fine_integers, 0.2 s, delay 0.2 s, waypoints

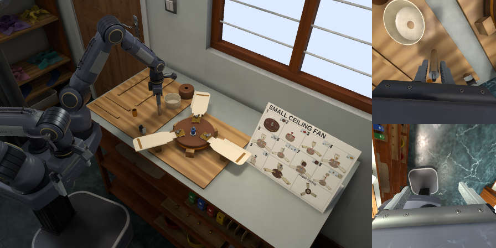R 395 -206 400, 0 0 -100, 0 -100 0, 110. L 296 521 111, -1 0 -100, 46 -89 0, 27. Base. Camera 948 -627 1201, -29 66 -69, 92 39 -1
39503,-20631,39971,31415,-23,-22,11000,29616,52136,11052,-30515,-7461,94,2676,0,0,0

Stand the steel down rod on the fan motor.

39530,-20690,39950,31420,-22,-8,11000,29598,52146,11421,-30512,-7453,28,39,20,-12,0
